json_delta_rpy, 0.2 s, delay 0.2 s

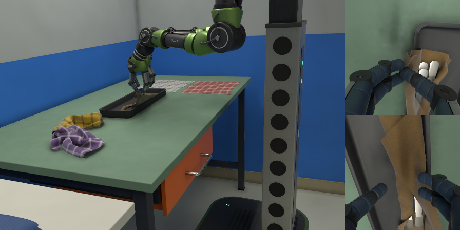R 547 -51 894, 0 0 -100, -100 -4 0, 43, tips 0 -31 145, 12 30 147, -12 30 146. L 452 145 902, -1 0 -100, 100 5 -1, 0, tips 0 6 145, 12 -6 147, -12 -5 147. Base. Camera -269 1350 1204, 41 -87 -28, -91 -42 -5

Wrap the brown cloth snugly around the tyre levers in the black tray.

{"right": {"position": {"x": 2.7, "y": -1.7, "z": -0.6}, "grip": 0.35}, "left": {"position": {"x": 13.0, "y": 5.0, "z": 1.8}}}
